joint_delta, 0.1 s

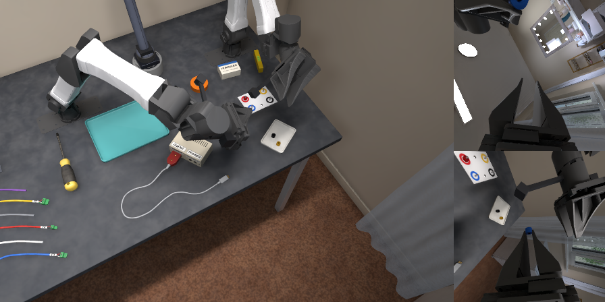R joints 32 35 65 28 46 63, 444 111 994, 11 89 -45, 9 44 89, 12. L joints 1 -1 137 -66 62 46, 495 183 1058, 82 -48 30, 56 60 -57, 26. Camera 870 -221 1730, -41 27 -87, 49 87 4

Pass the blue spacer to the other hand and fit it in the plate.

R550522472533573397490 L451494495535508485500
